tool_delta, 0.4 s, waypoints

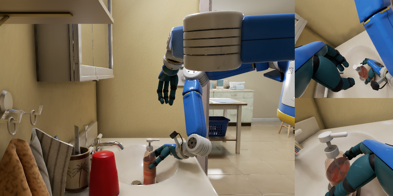R 16 356 914, -82 57 1, 1 0 100, 96, tips 15 -9 124, 21 100 126, 4 104 125. L 73 96 821, -1 100 0, 37 1 -93, 29, tips 15 -25 124, 21 -69 125, 4 -69 125. Camera 349, 0 10 99, 100 0 0

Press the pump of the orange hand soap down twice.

R511500426501500499500t500500501i500502500m500501500 L502508493499500500512t500506500i500494500m500494500
